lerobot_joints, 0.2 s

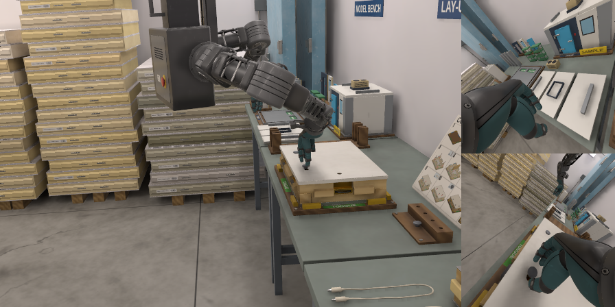R joints 47 87 -76 127 99 -40 -49, 343 -260 142, 0 0 -100, 25 97 0, 35, tips 15 22 124, 24 71 125, 6 72 125, -10 40 66. L joints 103 -22 125 114 -45 -40 -79, 477 503 175, 1 0 -100, -77 -64 -1, 30, tips 15 -24 124, 21 -69 125, 4 -69 125, -13 -69 122. Torso joints 449. Base. Camera -388 -1622 657, 30 91 -30, 94 -33 -6
{"right_j1.pos": 46.6, "right_j2.pos": 86.7, "right_j3.pos": -76.0, "right_j4.pos": 127.5, "right_j5.pos": 98.5, "right_j6.pos": -39.5, "right_j7.pos": -48.7, "right_grip.pos": 36, "right_thumb_x.pos": 14.8, "right_thumb_y.pos": 21.8, "right_thumb_z.pos": 124.4, "right_index_x.pos": 24.2, "right_index_y.pos": 71.1, "right_index_z.pos": 125.3, "right_middle_x.pos": 6.5, "right_middle_y.pos": 71.7, "right_middle_z.pos": 125.4, "right_ring_x.pos": -9.7, "right_ring_y.pos": 40.4, "right_ring_z.pos": 65.6, "left_j1.pos": 103.0, "left_j2.pos": -22.1, "left_j3.pos": 124.8, "left_j4.pos": 114.0, "left_j5.pos": -45.0, "left_j6.pos": -40.5, "left_j7.pos": -78.5, "left_grip.pos": 32, "left_thumb_x.pos": 14.6, "left_thumb_y.pos": -23.8, "left_thumb_z.pos": 124.3, "left_index_x.pos": 20.9, "left_index_y.pos": -69.4, "left_index_z.pos": 125.1, "left_middle_x.pos": 3.6, "left_middle_y.pos": -69.0, "left_middle_z.pos": 125.1, "left_ring_x.pos": -12.8, "left_ring_y.pos": -69.4, "left_ring_z.pos": 121.6, "t1.pos": 449.1, "forward.pos": 0.0, "left.pos": 0.0, "turn_left.pos": 0.0}

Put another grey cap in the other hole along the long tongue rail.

{"right_j1.pos": 45.8, "right_j2.pos": 86.0, "right_j3.pos": -76.5, "right_j4.pos": 126.8, "right_j5.pos": 97.7, "right_j6.pos": -38.6, "right_j7.pos": -49.0, "right_grip.pos": 36, "right_thumb_x.pos": 14.9, "right_thumb_y.pos": 21.7, "right_thumb_z.pos": 124.3, "right_index_x.pos": 24.2, "right_index_y.pos": 71.1, "right_index_z.pos": 125.3, "right_middle_x.pos": 6.5, "right_middle_y.pos": 71.3, "right_middle_z.pos": 124.8, "right_ring_x.pos": -9.7, "right_ring_y.pos": 40.4, "right_ring_z.pos": 65.7, "left_j1.pos": 103.0, "left_j2.pos": -22.1, "left_j3.pos": 124.8, "left_j4.pos": 114.0, "left_j5.pos": -45.0, "left_j6.pos": -40.5, "left_j7.pos": -78.5, "left_grip.pos": 32, "left_thumb_x.pos": 14.8, "left_thumb_y.pos": -23.5, "left_thumb_z.pos": 124.3, "left_index_x.pos": 20.9, "left_index_y.pos": -70.2, "left_index_z.pos": 124.7, "left_middle_x.pos": 3.6, "left_middle_y.pos": -68.9, "left_middle_z.pos": 125.1, "left_ring_x.pos": -12.4, "left_ring_y.pos": -69.7, "left_ring_z.pos": 121.8, "t1.pos": 449.1, "forward.pos": 0.0, "left.pos": 0.0, "turn_left.pos": 0.0}
